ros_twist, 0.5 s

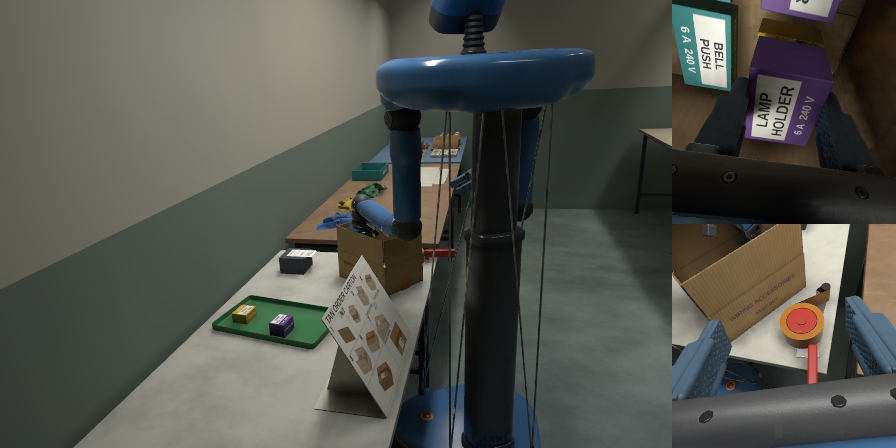R 410 -138 325, 18 87 -45, 98 -19 2, 94. L 417 295 98, 16 7 -98, -40 92 0, 54. Base. Camera -1455 800 850, 93 -21 -30, -24 -97 -7

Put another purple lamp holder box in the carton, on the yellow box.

right_twist: {linear: {x: 0.000, y: 0.000, z: 0.000}, angular: {x: 0.00, y: 0.00, z: 0.00}}
right_gripper: {position: 0.094}
left_twist: {linear: {x: 0.001, y: 0.000, z: -0.020}, angular: {x: 0.00, y: 0.01, z: 0.00}}
left_gripper: {position: 0.065}
cmd_vel: {linear: {x: 0.000, y: 0.000}, angular: {z: 0.000}}
